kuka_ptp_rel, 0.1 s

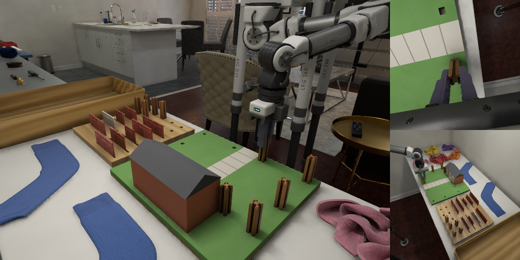R joints -95 102 99 124 84 76 67, 570 223 84, 0 0 -100, -100 9 0, 17. Torso joints 601. Base. Camera 1141 483 406, -67 -60 -43, -67 74 0

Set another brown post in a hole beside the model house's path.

GRIP(32.1)
